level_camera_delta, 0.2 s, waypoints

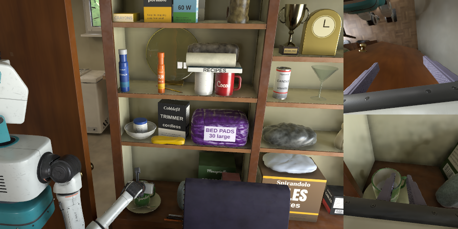R -128 906 1259, 16 50 85, 98 1 -19, 32. L -830 409 1296, 0 100 0, -99 0 12, 128. Camera 1047, 0 37 93, 100 0 0

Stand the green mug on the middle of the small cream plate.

R496472474500500500532 L500500500
